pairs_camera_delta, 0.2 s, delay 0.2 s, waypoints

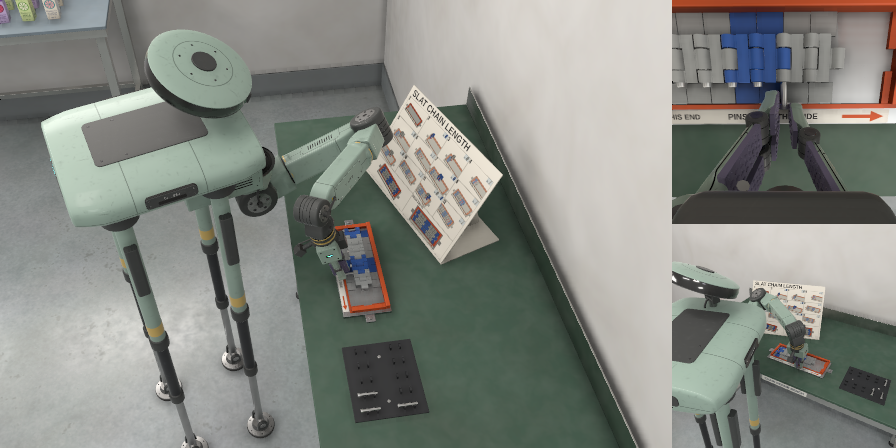R 12 124 1856, 28 63 73, 14 72 -68, 9. Base. Camera 2349, -1 -68 -73

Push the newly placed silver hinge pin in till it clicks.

position x=-10 y=+1 z=-1 rotation rx=-0.7 ry=-2.7 rz=+2.5 grip=+5 | base forward=-1 left=+0 turn_left=+0.0
